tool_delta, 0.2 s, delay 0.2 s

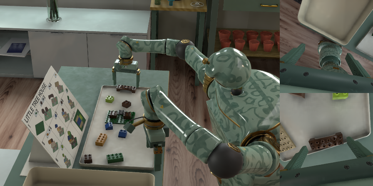R -62 1165 2013, 0 100 0, -98 0 20, 106. L 48 943 1171, 0 100 0, -18 0 98, 110. Base. Camera 2002, 0 52 86, 100 -1 0

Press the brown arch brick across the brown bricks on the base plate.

R500500522500500499500 L500500500 B500500500
